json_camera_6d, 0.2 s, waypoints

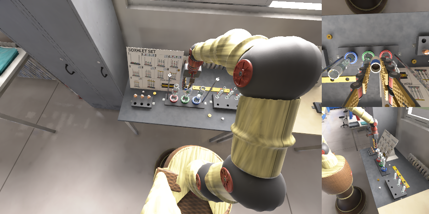R 173 -142 832, -1 41 91, -100 -9 3, 23. Base. Camera 1736, 0 -42 -91
{"arm": {"position": [0.173, -0.142, 0.832], "rotation": [-0.098, 0.908, -0.407, -0.995, -0.094, 0.030], "gripper": 0.023}, "base": [0.000, 0.000, 0.000]}

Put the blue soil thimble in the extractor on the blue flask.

{"arm": {"position": [0.263, -0.169, 0.822], "rotation": [-0.104, 0.904, -0.414, -0.995, -0.096, 0.039], "gripper": 0.021}, "base": [0.001, 0.000, 0.000]}
